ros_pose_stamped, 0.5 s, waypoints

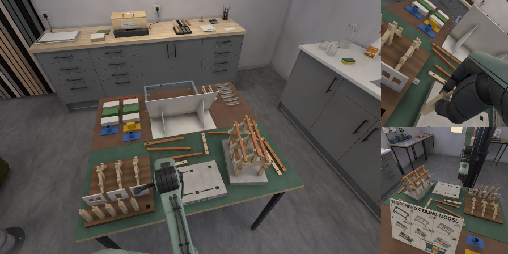R 290 413 136, 0 1 -100, 57 82 1, 2, tips 19 41 148, 21 71 150, 8 53 77, -14 51 68. Base. Head 44 45. Camera 88 57 863, 50 49 -71, 70 -71 0
pose: {position: {x: 0.2900, y: 0.4130, z: 0.1365}, orientation: {x: -0.299, y: -0.954, z: -0.007, w: 0.002}}
gripper: {position: 0.0017}
thumb: {thumb_x: 0.0193, thumb_y: 0.0413, thumb_z: 0.1483}
index: {index_x: 0.0214, index_y: 0.0707, index_z: 0.1498}
middle: {middle_x: 0.0082, middle_y: 0.0534, middle_z: 0.0769}
ring: {ring_x: -0.0136, ring_y: 0.0508, ring_z: 0.0679}
base: {forward: 0.0000, left: 0.0000, turn_left: 0.000}
head: {pan: 0.775, tilt: 0.793}

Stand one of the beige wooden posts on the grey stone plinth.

pose: {position: {x: 0.4100, y: 0.3905, z: 0.1265}, orientation: {x: -0.307, y: -0.952, z: -0.011, w: -0.002}}
gripper: {position: 0.0000}
thumb: {thumb_x: 0.0206, thumb_y: 0.0562, thumb_z: 0.1433}
index: {index_x: 0.0233, index_y: 0.0576, index_z: 0.1453}
middle: {middle_x: 0.0082, middle_y: 0.0534, middle_z: 0.0767}
ring: {ring_x: -0.0136, ring_y: 0.0508, ring_z: 0.0677}
base: {forward: 0.0000, left: 0.0000, turn_left: -0.001}
